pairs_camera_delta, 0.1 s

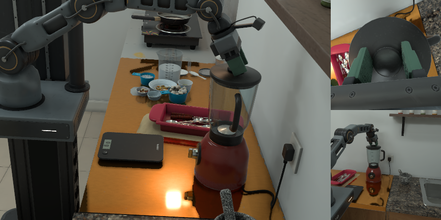R 210 -124 1212, 47 83 31, -21 44 -87, 49. Camera 1648, 6 -88 -46

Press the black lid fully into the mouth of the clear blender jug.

position x=-1 y=-2 z=-1 rotation rx=+0.0 ry=+0.0 rz=+0.1 grip=+11
